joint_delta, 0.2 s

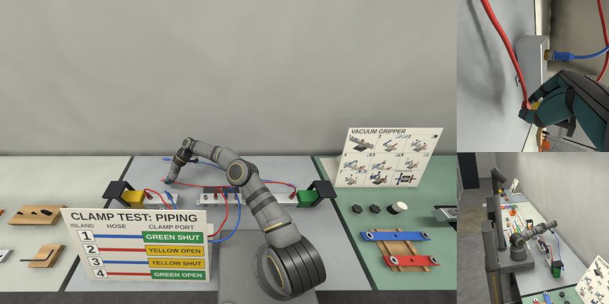R joints -19 80 48 43 7 73 -158, 409 457 49, 5 68 -73, -100 8 1, 3, tips 15 28 104, 14 49 105, 5 38 53. Torso joints 581. Base. Camera 18 159 700, 66 0 -75, -1 -100 0

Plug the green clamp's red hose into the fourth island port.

R538436532535518533499497t502512496i502489496m500500500
